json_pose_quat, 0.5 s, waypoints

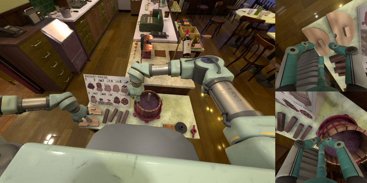R 447 55 823, 0 5 -100, -5 -100 -5, 3, tips 0 -13 146, 6 5 146, -6 5 145. L 310 383 726, 0 -1 -100, 100 8 0, 47, tips 0 32 147, 27 -16 146, -27 -16 146. Base. Head 5 54. Camera 98 10 1387, 58 5 -81, 9 -100 0
{"right": {"position": [0.447, 0.055, 0.823], "rotation": [0.023, -0.999, 0.025, 0.001], "gripper": 0.003, "thumb": [0.000, -0.013, 0.146], "index": [0.006, 0.005, 0.146], "middle": [-0.006, 0.005, 0.145]}, "left": {"position": [0.310, 0.383, 0.726], "rotation": [0.002, 0.679, 0.734, -0.002], "gripper": 0.047, "thumb": [0.000, 0.032, 0.147], "index": [0.027, -0.016, 0.146], "middle": [-0.027, -0.016, 0.146]}, "base": [0.000, 0.000, 0.000], "head": [0.095, 0.945]}

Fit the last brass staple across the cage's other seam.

{"right": {"position": [0.446, 0.054, 0.823], "gripper": 0.004, "thumb": [0.000, -0.014, 0.147], "index": [0.007, 0.006, 0.146], "middle": [-0.007, 0.006, 0.145]}, "left": {"position": [0.308, 0.382, 0.705], "gripper": 0.037, "thumb": [0.000, 0.027, 0.147], "index": [0.023, -0.013, 0.146], "middle": [-0.023, -0.013, 0.146]}}
